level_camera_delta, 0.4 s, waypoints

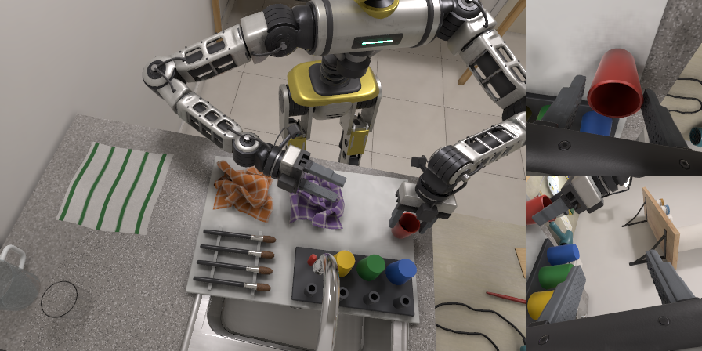R 170 642 304, 90 0 -44, 0 -100 0, 67. L 371 773 272, -5 96 -26, 98 0 -20, 61. Base. Camera 1011, 3 89 46, 100 -3 0

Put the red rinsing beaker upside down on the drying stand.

R500500500500500500500 L500500500500500500494 B501500500
